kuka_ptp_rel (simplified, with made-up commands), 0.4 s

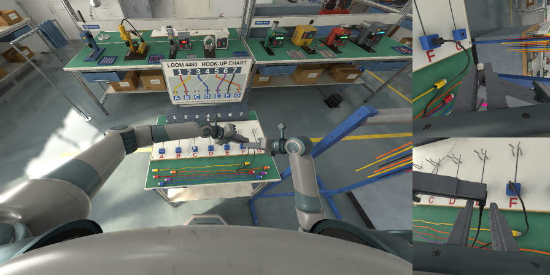R joints 0 20 3 125 46 -88 21, 521 -227 961, 47 46 -75, 6 -87 -50, 27. L joints 56 15 -89 89 81 -24 63, 549 -217 965, 6 -87 -50, 3 -50 87, 13. Torso joints 879. Base. Head 0 54. Camera 128 -1 1594, 58 0 -82, 0 -100 0

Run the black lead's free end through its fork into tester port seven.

R: GRIP(0.0)
L: PTP_REL {A1 0.03, A2 -0.01, A3 0.02, A4 -0.12, A5 0.36, A6 -0.07, A7 -0.30}
L: GRIP(27.9)
